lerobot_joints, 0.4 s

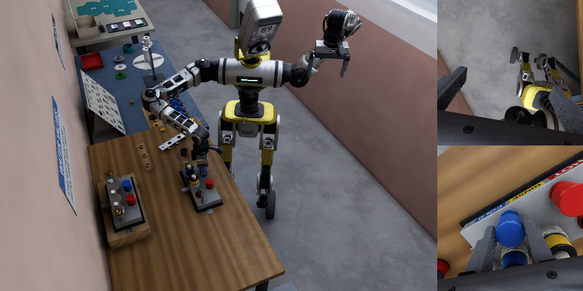R joints 84 45 -98 107 -98 79 140, 422 -178 934, 0 0 -100, 98 22 0, 37. L joints 9 143 26 92 -30 112 -156, 274 296 1380, 0 0 -100, 0 -100 0, 110. Torso joints 469. Base. Camera 1439 64 2097, -71 -12 -70, -14 99 -3
{"right_j1.pos": 84.2, "right_j2.pos": 45.2, "right_j3.pos": -98.1, "right_j4.pos": 106.5, "right_j5.pos": -97.5, "right_j6.pos": 79.5, "right_j7.pos": 139.6, "right_grip.pos": 33, "left_j1.pos": 8.8, "left_j2.pos": 143.5, "left_j3.pos": 26.0, "left_j4.pos": 92.0, "left_j5.pos": -29.7, "left_j6.pos": 111.5, "left_j7.pos": -156.3, "left_grip.pos": 100, "t1.pos": 469.1, "forward.pos": 0.0, "left.pos": 0.0, "turn_left.pos": 0.0}

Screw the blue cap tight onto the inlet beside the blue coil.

{"right_j1.pos": 84.5, "right_j2.pos": 45.4, "right_j3.pos": -98.2, "right_j4.pos": 106.8, "right_j5.pos": -97.5, "right_j6.pos": 79.5, "right_j7.pos": 133.8, "right_grip.pos": 46, "left_j1.pos": 8.9, "left_j2.pos": 143.5, "left_j3.pos": 26.0, "left_j4.pos": 92.0, "left_j5.pos": -29.7, "left_j6.pos": 111.5, "left_j7.pos": -156.3, "left_grip.pos": 100, "t1.pos": 469.1, "forward.pos": 0.0, "left.pos": 0.0, "turn_left.pos": 0.0}
